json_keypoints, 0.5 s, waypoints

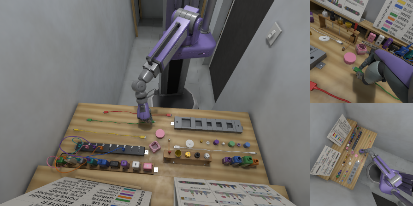R 538 -273 60, 5 28 -96, 98 -18 0, 0, tips 16 41 121, 16 64 123, 7 33 70, -8 29 64, -17 31 56. Base. Camera 961 -273 891, -55 4 -83, 9 100 -2
{"arm": {"points": [532.6, -306.0, 175.1, 528.5, -270.8, 60.0, 548.2, -274.4, 59.9], "thumb": [15.7, 41.4, 121.5], "index": [16.1, 64.2, 122.5], "middle": [7.0, 32.7, 69.9], "ring": [-7.8, 29.1, 63.7], "little": [-17.2, 30.8, 56.5]}, "base": [0.0, 0.0, 0.000]}

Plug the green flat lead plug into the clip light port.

{"arm": {"points": [532.4, -305.0, 134.7, 528.2, -270.0, 19.6, 547.9, -273.6, 19.6], "thumb": [17.7, 51.4, 117.5], "index": [17.1, 55.2, 120.5], "middle": [6.9, 32.7, 69.2], "ring": [-8.6, 29.5, 62.6], "little": [-16.9, 30.9, 56.9]}, "base": [0.0, 0.2, 0.000]}
